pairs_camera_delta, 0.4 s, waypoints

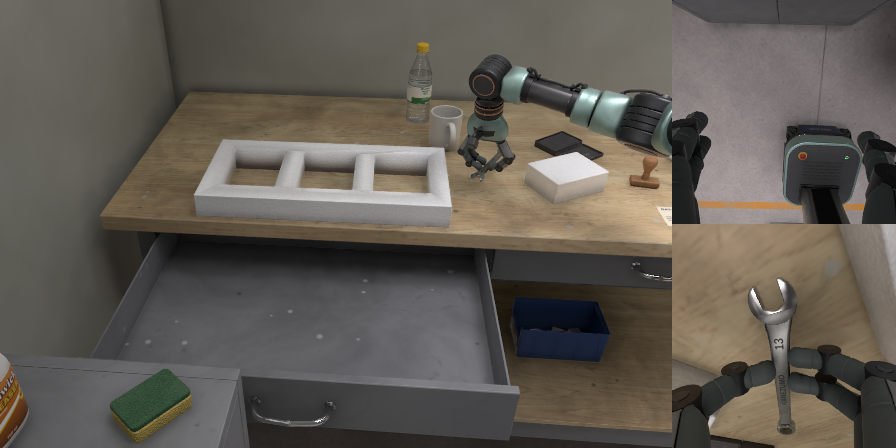R 340 -128 1423, 11 72 68, -83 -30 46, 9, tips 0 -15 130, 12 11 131, -12 10 131. L 76 529 723, 0 83 56, 12 -55 82, 126, tips 0 75 145, 12 -74 147, -12 -74 147. Camera 1618, 0 -83 -56

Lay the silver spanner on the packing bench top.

R: position x=+14 y=+28 z=+32 rotation rx=+0.2 ry=+1.0 rz=+0.6 grip=-9 thumb thumb_x=+0 thumb_y=+2 thumb_z=-2 index index_x=+0 index_y=-1 index_z=+0 middle middle_x=+0 middle_y=-2 middle_z=-1 | L: position x=-1 y=+0 z=+0
